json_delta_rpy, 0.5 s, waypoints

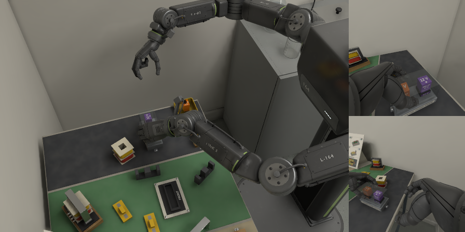R 553 -359 149, 2 56 -83, 100 -3 0, 50, tips 12 7 104, 20 70 105, 5 70 105, -8 34 56, -18 33 50. L 599 -190 71, -2 -60 -80, -100 4 0, 48, tips 13 -9 104, 17 -69 105, 3 -69 105, -11 -69 102, -24 -69 92. Base. Camera 750 526 1048, -19 -59 -78, -95 32 -1

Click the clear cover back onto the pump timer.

{"right": {"position": {"x": 0.1, "y": 0.1, "z": 0.0}, "rotation": {"roll": 0.0, "pitch": 0.1, "yaw": 0.0}, "thumb": {"thumb_x": 0.1, "thumb_y": 0.1, "thumb_z": 0.0}, "index": {"index_x": -0.1, "index_y": 0.4, "index_z": 0.0}, "middle": {"middle_x": 0.0, "middle_y": -0.1, "middle_z": 0.0}, "ring": {"ring_x": -0.1, "ring_y": 0.4, "ring_z": -0.6}, "little": {"little_x": 0.2, "little_y": 0.0, "little_z": 0.0}}, "left": {"position": {"x": 0.0, "y": 0.4, "z": -15.9}, "rotation": {"roll": 0.1, "pitch": 0.2, "yaw": 0.1}, "grip": 0.41, "thumb": {"thumb_x": 0.5, "thumb_y": -39.9, "thumb_z": -12.0}, "index": {"index_x": -0.8, "index_y": 22.0, "index_z": -4.6}, "middle": {"middle_x": 0.3, "middle_y": 10.7, "middle_z": -2.7}, "ring": {"ring_x": 0.2, "ring_y": 4.5, "ring_z": -0.3}, "little": {"little_x": 0.1, "little_y": 2.3, "little_z": 0.3}}, "base": {"forward": -0.1, "left": 0.0, "turn_left": 0.0}}
